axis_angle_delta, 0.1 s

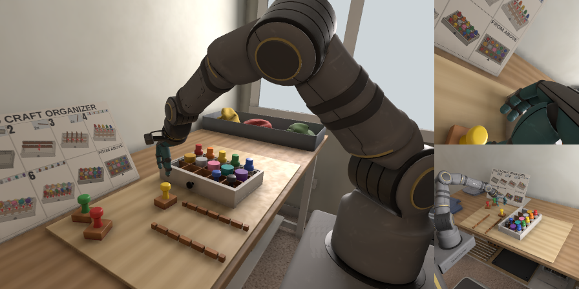R 571 -36 123, 1 0 -100, 86 -51 0, 40, tips 12 13 104, 18 66 105, 3 65 105. Base. Camera 117 444 421, 48 -81 -32, -85 -52 4

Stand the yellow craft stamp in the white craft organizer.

position: 0.1 0.0 -4.1; gripper: 4.0; thumb: 0.0 0.0 0.0; index: 0.0 0.0 0.0; middle: 0.0 0.0 0.0
base: 0.0 0.0 0.0
